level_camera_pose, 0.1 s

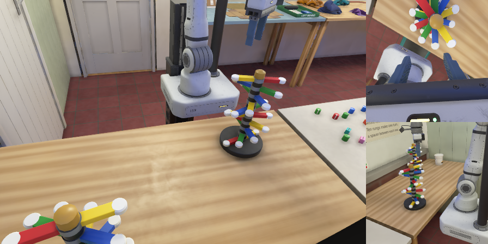R 234 241 725, 0 100 -1, -60 0 -80, 60. Base. Camera 1522, 3 63 78, 100 -5 0
R559560431500600499440500420060 B500500500

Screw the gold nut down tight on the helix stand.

R556559436500600500443500417060
